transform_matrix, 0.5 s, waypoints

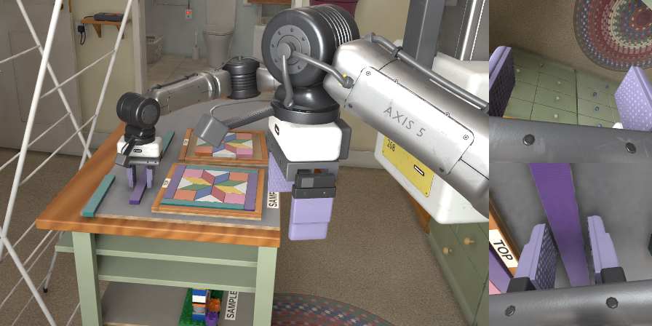R 614 -246 886, 0 0 -100, 99 -17 0, 32. L 419 368 1156, 0 0 -100, 0 -100 0, 94. Base. Camera 563 834 1419, -16 -90 -41, -99 16 5
right matrix: 0.168 0.986 0.000 0.614 0.986 -0.168 0.002 -0.246 0.001 0.000 -1.000 0.886; gripper: 0.032
left matrix: 1.000 0.001 0.000 0.419 0.001 -1.000 0.000 0.368 0.000 0.000 -1.000 1.156; gripper: 0.094
base: 0.000 0.000 0.000

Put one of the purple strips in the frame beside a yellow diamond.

right matrix: 0.166 0.986 0.001 0.614 0.986 -0.166 0.002 -0.246 0.002 0.001 -1.000 0.886; gripper: 0.019
left matrix: 1.000 0.001 -0.001 0.419 0.001 -1.000 0.000 0.369 -0.001 0.000 -1.000 1.156
